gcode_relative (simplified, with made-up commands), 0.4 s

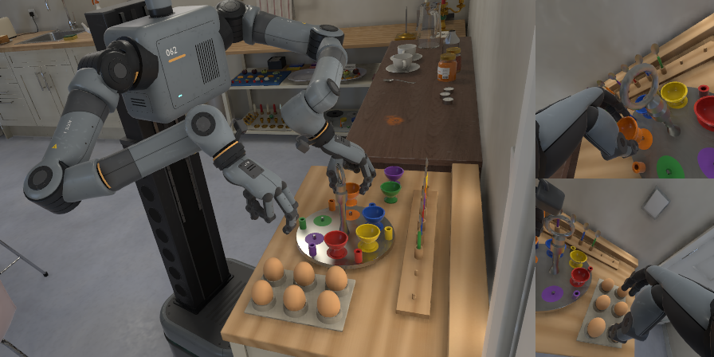R 521 -257 167, 0 0 -100, 100 0 0, 67, tips 16 5 123, 27 88 124, 6 89 125, -13 40 66. L 562 0 97, -2 -1 -100, -87 -49 2, 44, tips 17 -15 123, 26 -74 125, 6 -77 125, -13 -42 57. Base. Camera 971 -782 655, -56 66 -50, 81 57 -14

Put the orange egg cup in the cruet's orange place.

T1 G91 G1 X0.0 Y0.0 Z0.0 A0.0 B0.0 C0.0 S66.9
T2 G91 G1 X0.1 Y-0.6 Z-28.5 A0.0 B0.0 C0.0 S29.1
